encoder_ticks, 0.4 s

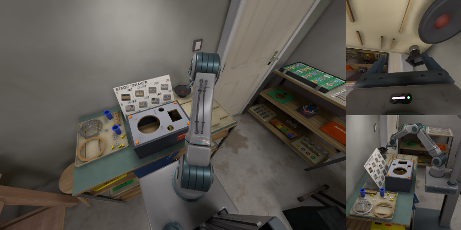R joints 32 45 2 82 -33 30 62, 625 -408 1009, 25 -44 -86, 91 40 5, 102. Torso joints 592. Base. Camera -7 118 1599, 58 -27 -77, -42 -91 0
2418,2560,2070,2986,1667,2386,2750,102,592,0,0,2048

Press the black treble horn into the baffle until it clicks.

2500,2733,2183,2713,1644,2375,2490,102,592,0,0,2048
